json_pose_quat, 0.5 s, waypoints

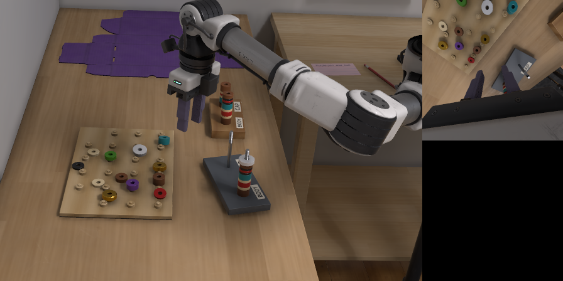R 722 121 153, 5 1 -100, -46 -89 -3, 38. Base. Camera 570 1344 866, 7 -85 -52, -99 -12 6
{"arm": {"position": [0.722, 0.121, 0.153], "rotation": [0.009, -0.971, 0.238, -0.024], "gripper": 0.038}, "base": [0.000, 0.000, 0.000]}

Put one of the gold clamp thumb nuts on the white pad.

{"arm": {"position": [0.783, 0.104, 0.062], "rotation": [0.055, -0.890, 0.450, 0.053]}}
